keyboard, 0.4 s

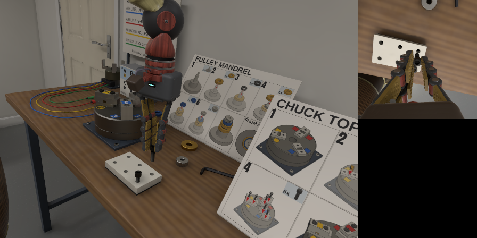R -28 293 504, 1 100 0, 89 -1 -46, 14. Camera 408, 5 41 91, 99 -11 0

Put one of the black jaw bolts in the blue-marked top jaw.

> a23 r56 w39 q37 x14
